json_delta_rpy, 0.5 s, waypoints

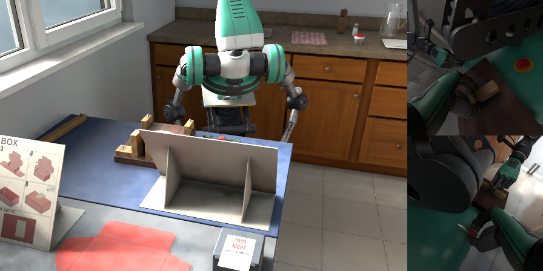R 217 -89 281, -28 0 -96, -1 100 0, 14, tips 15 33 124, 23 62 125, 6 62 125, -10 43 56, -22 42 51. L 232 134 301, 1 0 -100, 19 98 0, 20, tips 15 -30 124, 24 -65 125, 7 -65 125, -10 -42 56, -22 -42 51. Base. Camera 1994 -347 1542, -88 9 -46, 10 99 0

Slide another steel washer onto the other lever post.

{"right": {"position": {"x": 0.2, "y": -0.2, "z": -0.3}, "rotation": {"roll": 0.1, "pitch": -0.3, "yaw": 0.0}, "grip": 0.00, "thumb": {"thumb_x": 1.3, "thumb_y": 16.0, "thumb_z": -5.0}, "index": {"index_x": -1.5, "index_y": -8.8, "index_z": -2.8}, "middle": {"middle_x": -0.2, "middle_y": -8.2, "middle_z": -3.8}, "ring": {"ring_x": -0.2, "ring_y": -0.2, "ring_z": -0.1}, "little": {"little_x": 0.3, "little_y": 0.0, "little_z": -0.1}}, "left": {"position": {"x": 2.3, "y": -0.5, "z": 15.7}, "grip": 0.05, "thumb": {"thumb_x": 3.9, "thumb_y": -32.0, "thumb_z": -13.9}, "index": {"index_x": -2.1, "index_y": 16.1, "index_z": -5.7}, "middle": {"middle_x": -1.3, "middle_y": 17.3, "middle_z": -7.8}, "ring": {"ring_x": -0.1, "ring_y": -0.2, "ring_z": -0.3}, "little": {"little_x": 0.5, "little_y": 0.4, "little_z": 0.3}}, "base": {"forward": 0.1, "left": -0.1, "turn_left": 0.0}}
